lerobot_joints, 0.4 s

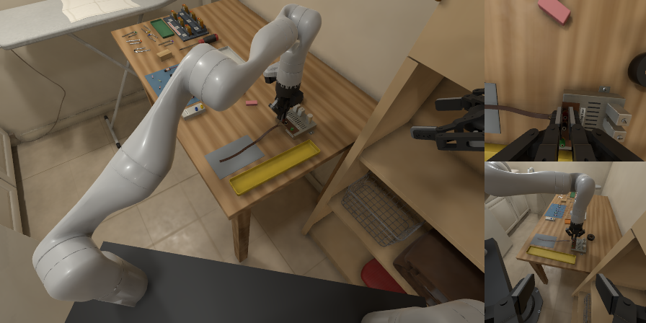R joints 21 -24 37 117 -36 64 81, 369 -267 362, 50 60 -62, 79 -61 5, 85. L joints 34 64 11 31 -10 86 105, 652 -27 58, 0 0 -100, 73 -68 0, 9. Camera 14 12 674, 56 9 -83, 16 -99 0
{"right_j1.pos": 20.7, "right_j2.pos": -23.9, "right_j3.pos": 36.8, "right_j4.pos": 117.0, "right_j5.pos": -36.4, "right_j6.pos": 63.5, "right_j7.pos": 81.4, "right_grip.pos": 100, "left_j1.pos": 33.6, "left_j2.pos": 63.6, "left_j3.pos": 11.2, "left_j4.pos": 31.1, "left_j5.pos": -10.1, "left_j6.pos": 85.6, "left_j7.pos": 105.0, "left_grip.pos": 10}

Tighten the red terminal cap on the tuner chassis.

{"right_j1.pos": 20.7, "right_j2.pos": -23.9, "right_j3.pos": 36.8, "right_j4.pos": 117.0, "right_j5.pos": -36.5, "right_j6.pos": 63.5, "right_j7.pos": 81.4, "right_grip.pos": 100, "left_j1.pos": 32.7, "left_j2.pos": 64.2, "left_j3.pos": 7.2, "left_j4.pos": 29.9, "left_j5.pos": -6.6, "left_j6.pos": 85.9, "left_j7.pos": 127.8, "left_grip.pos": 0}
